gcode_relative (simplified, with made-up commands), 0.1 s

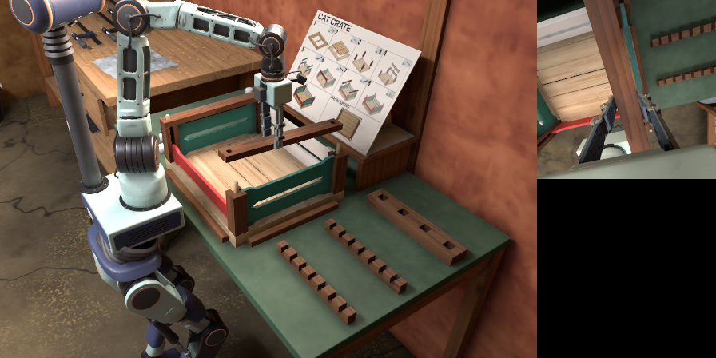R 368 -168 295, 1 1 -100, 0 -100 -1, 44. Base. Camera -309 -1140 1001, 46 67 -58, 83 -56 0

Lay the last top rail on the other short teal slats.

G91 G1 X-1.6 Y-9.0 Z-9.3 A0.0 B0.0 C0.0 S34.1
